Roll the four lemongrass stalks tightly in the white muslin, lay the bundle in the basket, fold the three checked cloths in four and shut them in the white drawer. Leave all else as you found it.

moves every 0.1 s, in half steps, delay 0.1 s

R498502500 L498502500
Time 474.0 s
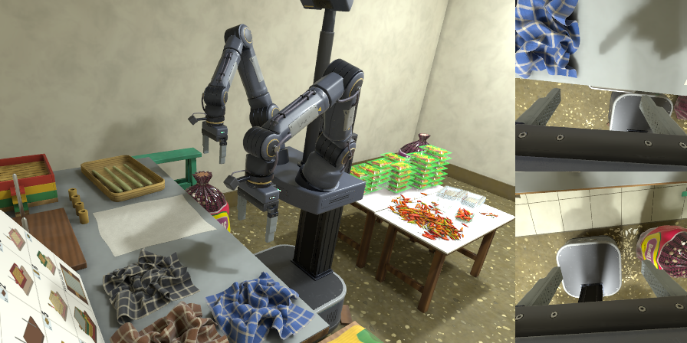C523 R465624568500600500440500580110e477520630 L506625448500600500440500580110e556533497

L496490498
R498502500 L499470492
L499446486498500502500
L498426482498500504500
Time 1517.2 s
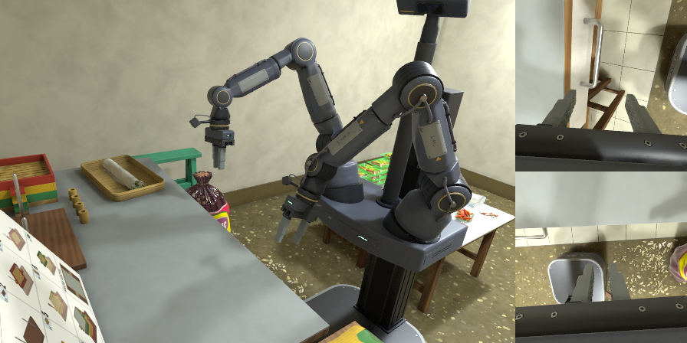C523 R474617526503599485439514578020e535524567 L531643464468593480574537556068e594527455

L560448459514504497500
L560450459512502497500
L556452463512502497500
L543462472510502497500
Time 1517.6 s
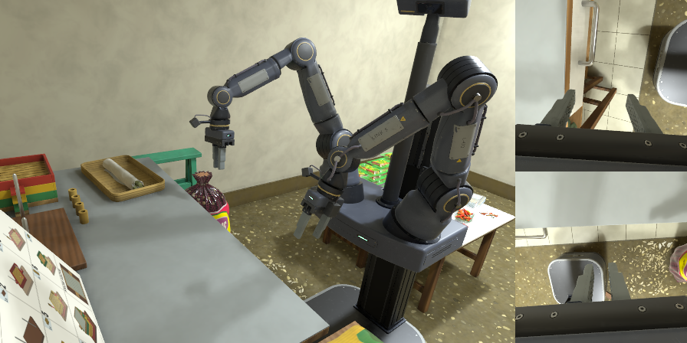C523 R474617526503599485439514578020e535524567 L543632456470595490576530558070e615522444

L528476480506502499500
L513490491
hold
L502498500
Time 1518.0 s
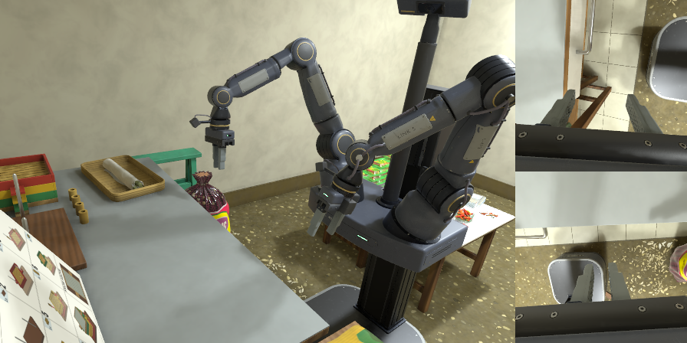C523 R474617526503599485439514578020e535524567 L550627452471596495577526558070e626521441

hold
hold
hold
hold
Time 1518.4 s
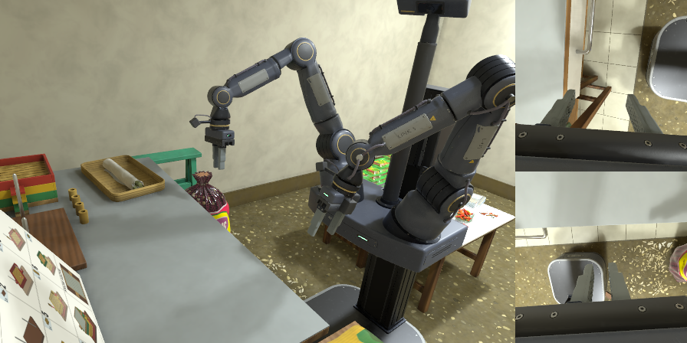C523 R474617526503599485439514578020e535524567 L550627452471596495577526558070e626521441

hold
hold
hold
hold
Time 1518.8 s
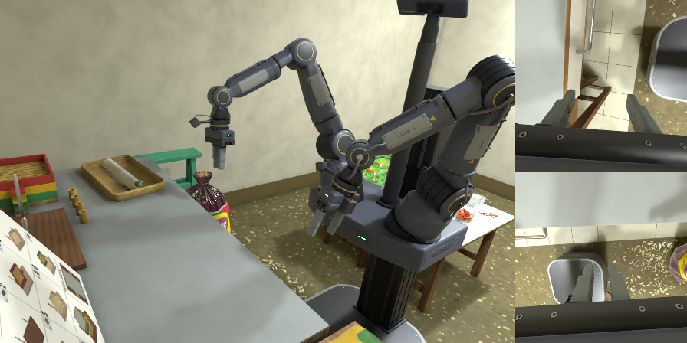C523 R474617526503599485439514578020e535524567 L550627452471596495577526558070e626521441

done
